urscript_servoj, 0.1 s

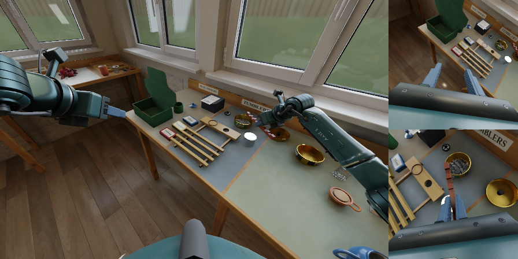R joints 50 43 -37 84 -127 70 7, 637 -300 927, 58 16 -80, 27 -96 1, 11. L joints 113 73 -92 136 -110 71 59, 446 230 1107, 72 -14 -68, -18 -98 0, 56. Torso joints 378. Base. Head 0 39. Camera 116 0 1317, 78 0 -63, 0 -100 0
servoj([0.8748, 0.7455, -0.6500, 1.4648, -2.2114, 1.2243, 0.1200]) # right
rq_move(230) # right
servoj([1.9670, 1.2659, -1.5977, 2.3822, -1.9211, 1.2465, 1.0239]) # left
rq_move(126) # left
set_torso([0.378])
set_base([0.000, 0.000, 0.0000])
set_head([-0.0012, 0.6823])

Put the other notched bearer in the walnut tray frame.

servoj([0.8725, 0.7485, -0.6481, 1.4702, -2.2102, 1.2241, 0.1213]) # right
rq_move(255) # right
servoj([1.9688, 1.2672, -1.5964, 2.3860, -1.9209, 1.2490, 1.0261]) # left
set_base([-0.038, -0.013, -0.0908])
set_head([0.0000, 0.6820])
